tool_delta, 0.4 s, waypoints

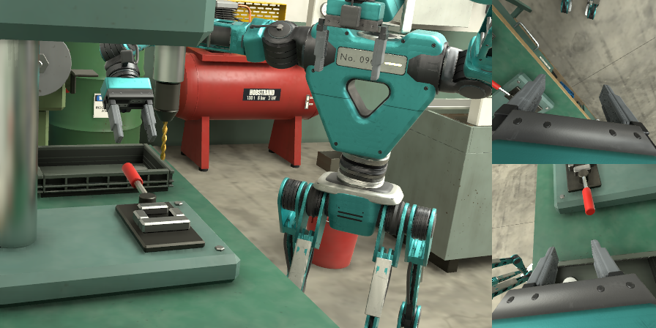R -186 382 1383, 31 71 -63, -89 0 -45, 58. L 205 192 1286, 0 100 0, 94 0 -35, 94. Camera 509, 3 29 96, 99 -10 0

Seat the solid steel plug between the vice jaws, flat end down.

R429473474501518499500 L500500500500500500500
